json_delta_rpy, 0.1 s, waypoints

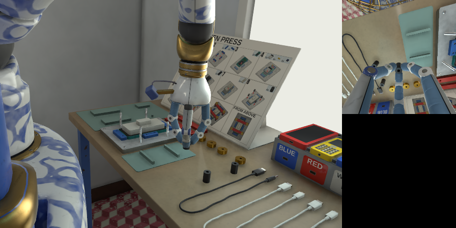R 135 -380 67, 0 0 -100, 88 -47 0, 11, tips 0 -15 146, 12 7 146, -11 6 146. Base. Camera -441 -117 359, 88 -33 -35, -33 -94 6

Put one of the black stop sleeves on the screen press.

{"arm": {"position": {"x": 65.0, "y": 44.7, "z": 16.0}, "rotation": {"roll": 0.4, "pitch": -0.4, "yaw": 18.7}, "grip": 0.00, "thumb": {"thumb_x": 0.0, "thumb_y": 3.5, "thumb_z": -2.1}, "index": {"index_x": -6.1, "index_y": -3.5, "index_z": -3.2}, "middle": {"middle_x": 5.3, "middle_y": -3.0, "middle_z": -2.8}}, "base": {"forward": -0.8, "left": 0.7, "turn_left": 0.0}}
